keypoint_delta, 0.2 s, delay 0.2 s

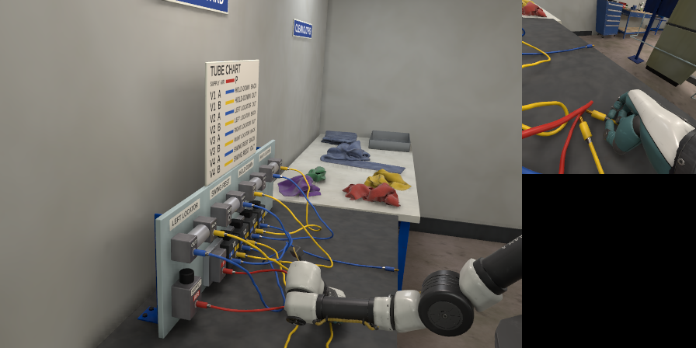R 187 671 1065, -12 90 42, 96 1 26, 0, tips 17 43 106, 18 60 108, 7 44 72, -10 40 64, -21 39 58. Base. Camera 1510, 1 26 96, 100 -3 0

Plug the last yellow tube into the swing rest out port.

R513484489496499499505499501t502508495i501492496m500500497r500500497l500501498 B500500500
